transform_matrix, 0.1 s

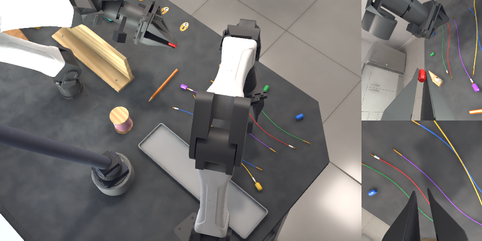R 338 -138 78, 5 -13 -99, -85 51 -11, 18. L 295 100 191, 51 -79 -35, -53 4 -85, 11. Camera -44 -473 1073, 22 40 -89, 77 -64 -9
right matrix: -0.521 -0.852 0.047 0.338 -0.849 0.512 -0.129 -0.138 0.087 -0.107 -0.990 0.078; gripper: 0.018
left matrix: -0.685 -0.526 0.505 0.295 -0.612 0.038 -0.790 0.100 0.396 -0.850 -0.348 0.191; gripper: 0.011

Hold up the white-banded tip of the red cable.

right matrix: -0.287 -0.956 0.060 0.349 -0.947 0.274 -0.165 -0.159 0.142 -0.104 -0.984 0.073
left matrix: -0.684 -0.525 0.505 0.294 -0.612 0.038 -0.790 0.100 0.396 -0.850 -0.348 0.191; gripper: 0.008
